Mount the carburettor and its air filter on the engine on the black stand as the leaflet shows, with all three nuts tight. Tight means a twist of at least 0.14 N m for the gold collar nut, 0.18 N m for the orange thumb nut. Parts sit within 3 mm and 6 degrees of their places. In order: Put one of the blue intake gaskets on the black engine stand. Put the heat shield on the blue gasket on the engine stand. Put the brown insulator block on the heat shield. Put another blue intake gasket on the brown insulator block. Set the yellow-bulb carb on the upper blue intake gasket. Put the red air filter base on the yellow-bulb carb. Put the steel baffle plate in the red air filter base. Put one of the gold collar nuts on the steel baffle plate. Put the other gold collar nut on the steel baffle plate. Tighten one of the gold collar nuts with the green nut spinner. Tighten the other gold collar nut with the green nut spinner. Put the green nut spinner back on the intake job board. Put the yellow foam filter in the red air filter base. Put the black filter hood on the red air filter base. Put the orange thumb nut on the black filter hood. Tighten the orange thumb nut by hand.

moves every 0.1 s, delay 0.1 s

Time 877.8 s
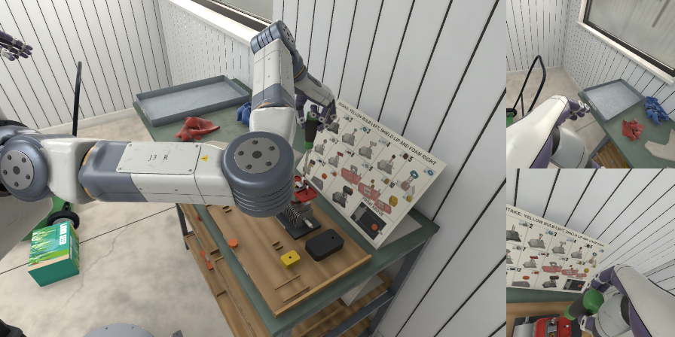C539 R536595413500600501600500493024t514528624i524568625m506566625r490541560l479540554e503567332 L323574482576564508519489402096t515512623i521394624m504394625r487393622l472396602e237589412

R500500499499468500500t500496500i500504500m500504500r500500501
R500499499500444500500t500494500i500506500m500506500r500500502l500500502
R500500499500436500500i500503500
R500500500500435500500r500500502
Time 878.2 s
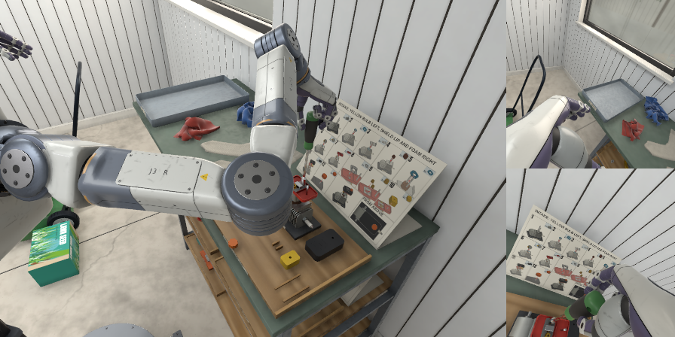C539 R536594413500600500593500536035t515523624i524573625m506571625r490540562l478540556e502573328 L323574482576564508519490402096t515512623i521394624m504394625r487393622l472396602e237589412

R500501501500437500500r500500502l500500502
R500500501501438500500r500500502
R500500501501438500500r500500502
R500500500501437500500
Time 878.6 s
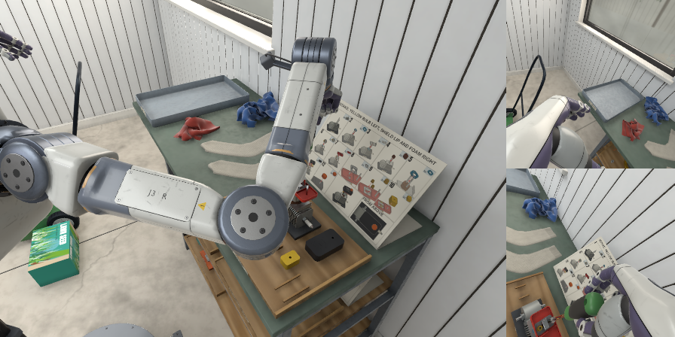C539 R536595413500600499535501594037t515521624i524574625m506573625r490540565l478540558e500583323 L323574482576564508519489402096t515512623i521394624m504394625r487393622l472396602e237589412

R500500500501438500500l501499501
R500500500500439501500
R500499500500439500500e503445541
R500498501501443500500t500508500i500492500m500495500
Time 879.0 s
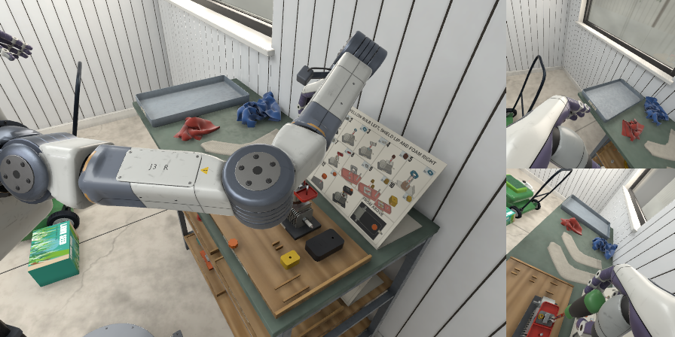C539 R536595412500600499455501589038t515521624i524574625m506573625r490540566l479539559e502571329 L323574482576564508519490402096t515512623i521394624m504394625r487393622l472396602e237589412

R498500502501460501500t500509500i500490500
R499500502500477500500t500504500i500495500m500495500
R500501499500491500500t500498500i500501500m500498500
Rt501505499i499498499m500498499
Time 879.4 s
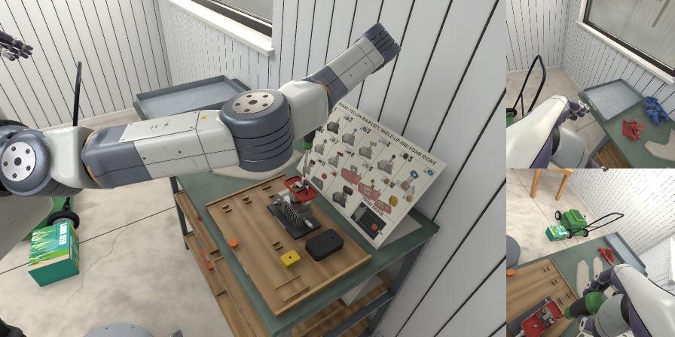C539 R536594413500600501419500559027t515526625i524567626m506569625r490540566l479539559e502557345 L323574482576564508519489402096t515512623i521394624m504394625r487393622l472396602e237589412

Rt501511498i499495499m500497499r500500497l500500498
Rm500496499
R500500501499501500500i500494499m500495499r500500497l501500497
R500500501499517500500m500495498r500500497
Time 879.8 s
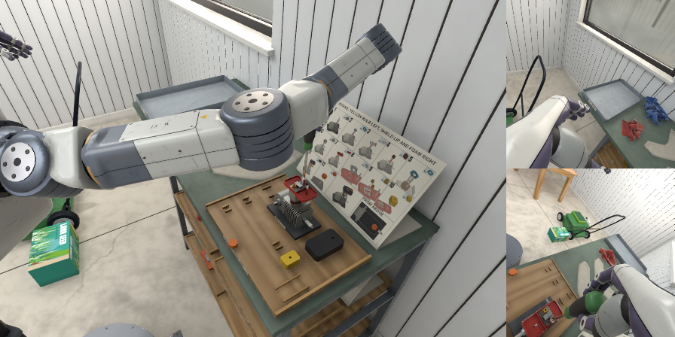C539 R536595413500600501418499557025t515527624i524567625m506568625r490540564l479539558e502557346 L323574482576564508519490402096t515512623i521394624m504394625r487393622l472396602e237589412

R501501500499539500500r500500497l501501498
R501501499500555500500r500500497l500500498
R501501499501561500500t501511497i499494498r500500497l500500498
R501500501501562499500t501513496i499493498m500494498l500500498
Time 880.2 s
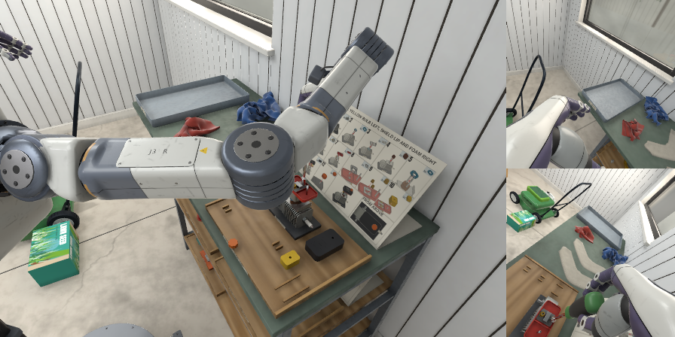C539 R536595413500600499448501585025t515527624i524566625m506567625r490540560l479540555e503565334 L323574482576564508519489402096t515512623i521394624m504394625r487393622l472396602e237589412

R501500502501562499500t501514496r500501498l500501498
R500500503501562499500l500501498e494528484
R500500501501561500500r499501498
R500500499500561500500r499501499l500501499
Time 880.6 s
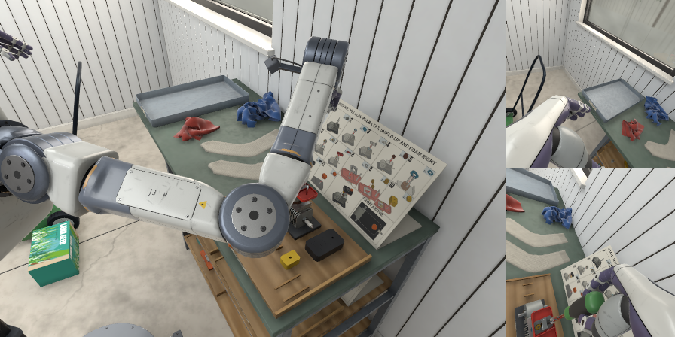C539 R536595413500600500538500592024t515527624i524566625m506567625r490541558l479541552e500583323 L323574482576564508519489402096t515512623i521394624m504394625r487393622l472396602e237589412

R501500499500563500500
R501500501500564500500i498493498r500502499
R500500501500565500500
R500500500499558500500t501508498i499495499m500496499r500501500
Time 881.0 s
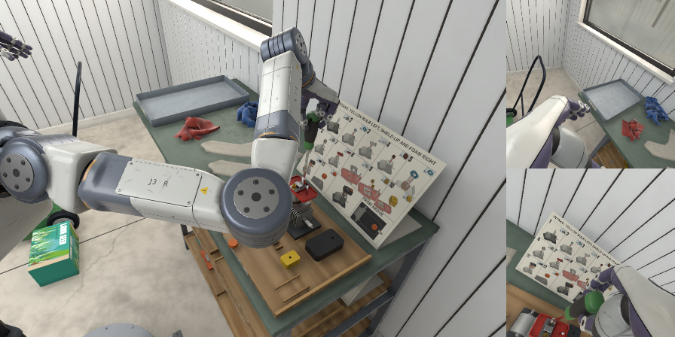C539 R536595413499600501590500543024t515527624i524566625m506567625r490542556l478541551e501578325 L323574482576564508519490402096t515512623i521394624m504394625r487393622l472396602e237589412

R500500499499540500500t500501500i501499500m500499500r500499500
R500500499499513500500t500498500i501502500m500502500
R500500499499477500500t500497500i500504500m500504500r500499500
R501500500499451500500t500496500i500505500m500505500
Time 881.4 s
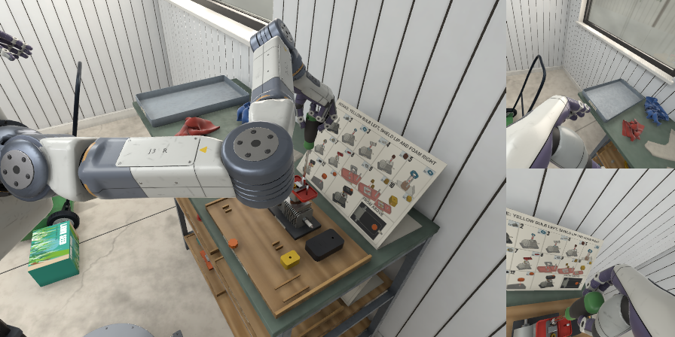C539 R536595413500600501599500490027t514526624i525567625m506568625r490542556l478542551e503565334 L323574482576564508519489402096t515512623i521394624m504394625r487393622l472396602e237589412

R501500499500438500500t500496500i500504500m500503500r500499502l500499501e495547472
R500500500500436500500r500498503
R500501500500437500500t501498500m500501500r500499506l501498505
R500500501501437500500i499501500r500500504l501499505
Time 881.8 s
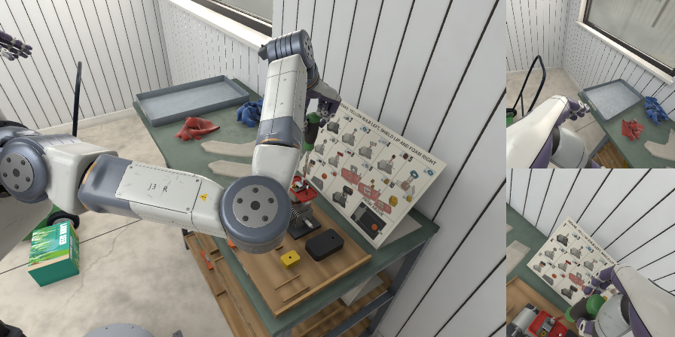C539 R536595413500600499574501567036t514521624i524572625m506572625r490540559l478540552e501580324 L323574482576564508519490402096t515512623i521394624m504394625r487393622l472396602e237589412

R500500501501438500500r500499503l500499503
R500500500501439500500r500500502l500500502
R500500500501439500500r500500502l500500502
R500500500501438500500r500500502
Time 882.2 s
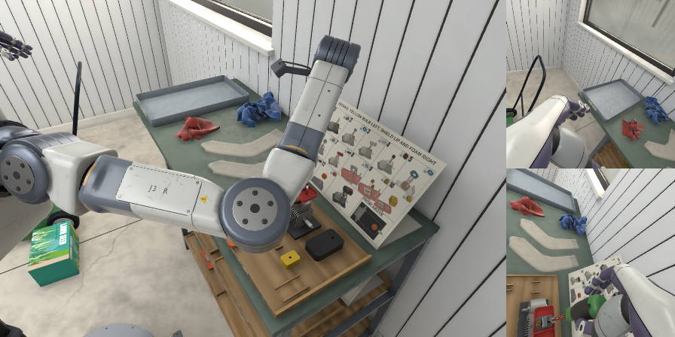C539 R536595413500600499511501599038t515521624i524573625m506573625r490540563l478539557e501581325 L323574482576564508519490402096t515512623i521394624m504394625r487393622l472396602e237589412

R500499500500438500500r500500502l500500502e503442537
R500499500500441500500t500504500i500496500m500496500
R498499502501455501500t500501500i500499500m500499500
R499499502501475501500t500506499i500497499m500498499r500501500l501500500
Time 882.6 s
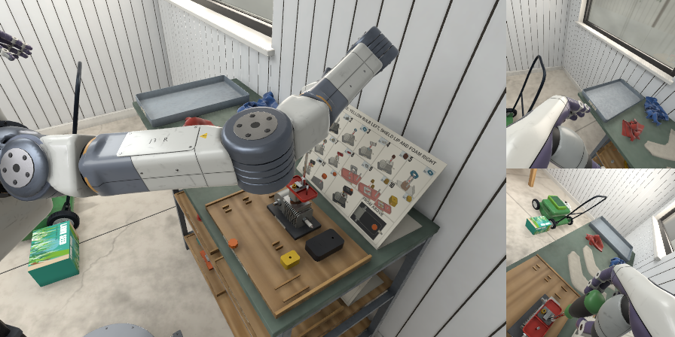C539 R536595412500600500434501575036t515521624i523572625m506572625r490540565l478539559e502561338 L323574482576564508519490402096t515512623i521394624m504394625r487393622l472396602e237589412

R500500500500508500500t500504500i500495500m500496500r500500501l501500500
R501501498499538500500i500496500
R500501497500557500500t500497501i500502501
R500501499500561500500i500503500m500496500
